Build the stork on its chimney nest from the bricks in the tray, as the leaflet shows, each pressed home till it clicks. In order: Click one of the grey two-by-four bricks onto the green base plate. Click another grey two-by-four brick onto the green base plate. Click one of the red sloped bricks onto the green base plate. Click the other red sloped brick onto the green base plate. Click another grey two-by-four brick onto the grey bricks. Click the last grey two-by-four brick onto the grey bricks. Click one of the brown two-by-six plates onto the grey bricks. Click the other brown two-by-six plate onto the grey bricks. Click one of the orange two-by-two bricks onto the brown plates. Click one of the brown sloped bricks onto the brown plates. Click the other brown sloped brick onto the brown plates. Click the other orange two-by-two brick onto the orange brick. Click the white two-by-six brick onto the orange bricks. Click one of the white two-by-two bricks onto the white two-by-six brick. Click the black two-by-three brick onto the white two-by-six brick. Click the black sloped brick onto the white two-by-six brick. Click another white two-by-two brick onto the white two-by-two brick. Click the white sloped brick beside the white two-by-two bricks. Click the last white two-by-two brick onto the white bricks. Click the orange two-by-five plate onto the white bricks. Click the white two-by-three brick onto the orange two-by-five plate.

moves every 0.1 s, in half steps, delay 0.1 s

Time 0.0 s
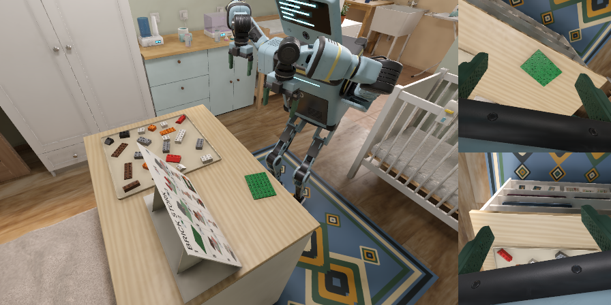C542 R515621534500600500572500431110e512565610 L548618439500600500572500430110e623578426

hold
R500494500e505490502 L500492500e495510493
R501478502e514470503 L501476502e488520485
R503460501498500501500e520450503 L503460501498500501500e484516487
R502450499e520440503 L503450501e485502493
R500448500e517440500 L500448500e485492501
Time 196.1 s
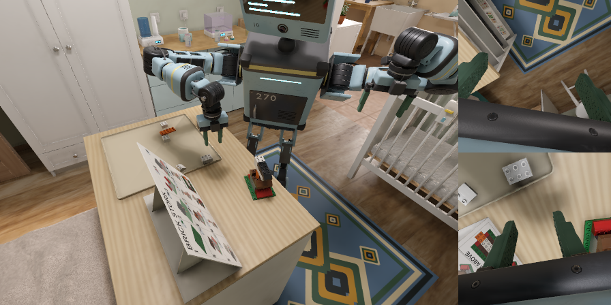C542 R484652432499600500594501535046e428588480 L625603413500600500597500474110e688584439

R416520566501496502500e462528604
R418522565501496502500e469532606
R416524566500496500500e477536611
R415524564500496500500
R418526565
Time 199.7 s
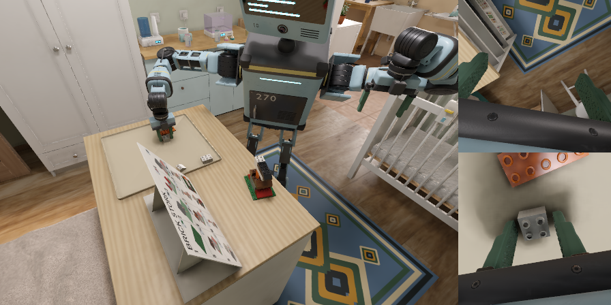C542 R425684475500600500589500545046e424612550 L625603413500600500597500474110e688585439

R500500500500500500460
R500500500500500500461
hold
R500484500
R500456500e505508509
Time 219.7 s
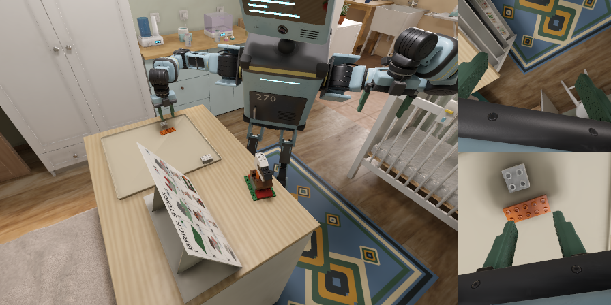C542 R423667499500600500586500550046e440620574 L625603413500600500597500474110e688585439

R473538529
R487518511
R497504503
hold
hold
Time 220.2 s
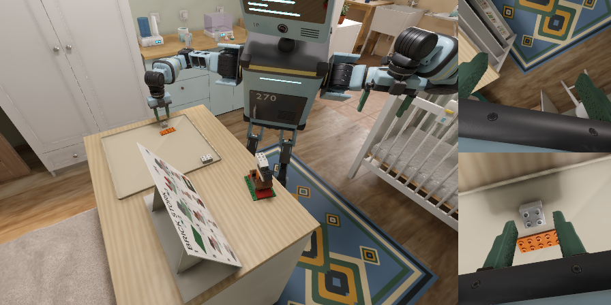C542 R415674506500600500585500553046e444620578 L625603413500600500597500474110e688584439

R499514492500498500500
R499528485500496500500
R500536489e492504490
R501538497e498508494
R500532500e499504498
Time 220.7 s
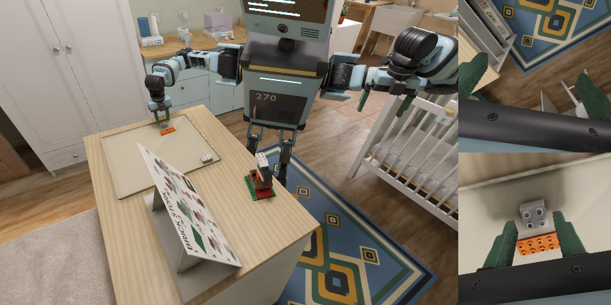C542 R416679504500600501584500554046e443620577 L625603413500600500597500474110e688584439

R500522500e500502500
Re499502498
R500502500
hold
hold
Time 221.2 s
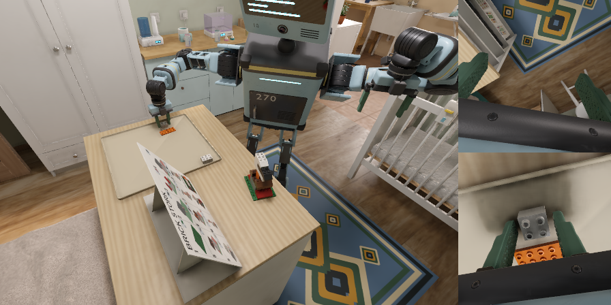C542 R416684504500600500584500554046e443621577 L625603413500600500597500474110e688585439

R500500500500500500460
R500500500500500500460
R500500500500500500460
R500500500500500500469
R500496500
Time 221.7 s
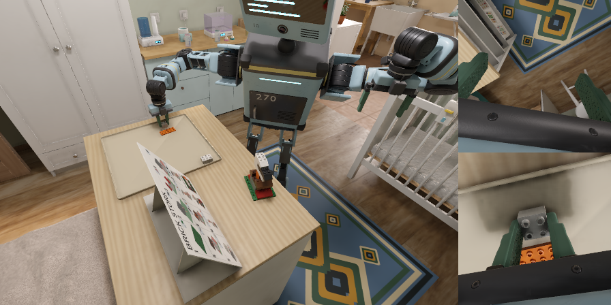C542 R416684504500600500584500554031e443621577 L625603413500600500597500474110e688585439

R500470500
R503442497e500498500
R519430478500502500500e489500489
R537430456500504500500e473492474
R552442438502506499500e459488458
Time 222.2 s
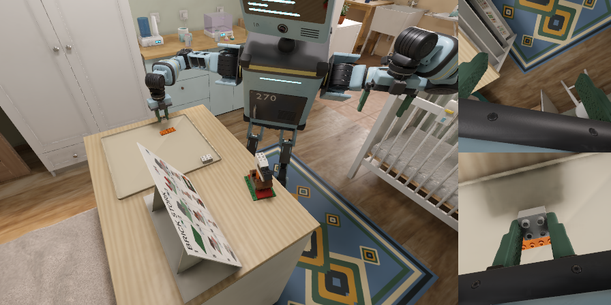C542 R417673502499600500584501554031e442621576 L625603413500600500597500474110e688584439

R563458427501506497500e451484448
R566464420499506498500e446480435
R569468421500506500500e445480427
R572466424500506500500
R577470426499506498500
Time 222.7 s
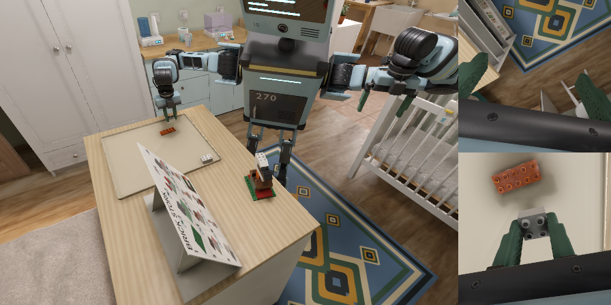C542 R434661484499600500587501549031e429616560 L625603413500600500597500474110e688584439

R577472426499506498500
R578474428499506498500
R580476429499506498500
R583476431497506499500
R585476432498508501500e492450375
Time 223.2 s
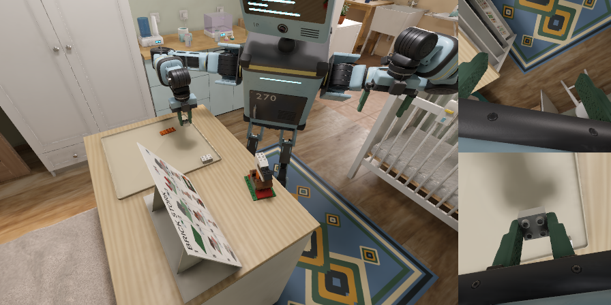C542 R456654465500600500590500544031e418604532 L625603413500600500597500474110e688584439

R584478434500508500500e503446377 Le501498502
R584480434499506498500e516448379
R586480434499506498500e527454379
R586478434499506498500e538456383
R587482435499506498500
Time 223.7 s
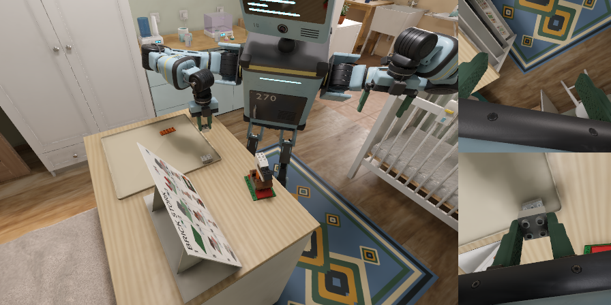C542 R479648447499600500593501538031e421591498 L625603413500600500597500474110e688584439

R588482437497506499500
R588482437498506501500
R588482437500506500500e564472410
R588482437499506498500e572472418
R585482436497506499500
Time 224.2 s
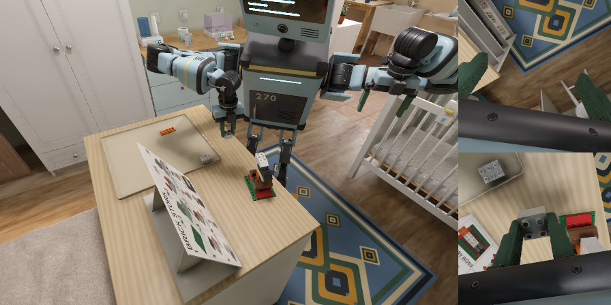C542 R503643430499600500595501532031e437582470 L625603413500600500597500474110e688584439

R586482438500506500500
R586482438500506500500
R581484442497506499500
R565498452497504499500e563494462
R543512467
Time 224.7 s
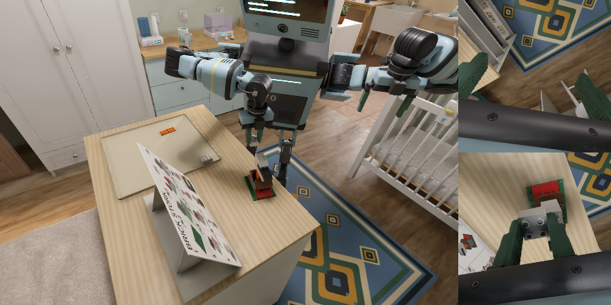C542 R527638414499600500596501527031e459578451 L625603412500600500597500474110e688584439

R522514483
R505510496
R498506501
R498504501
hold
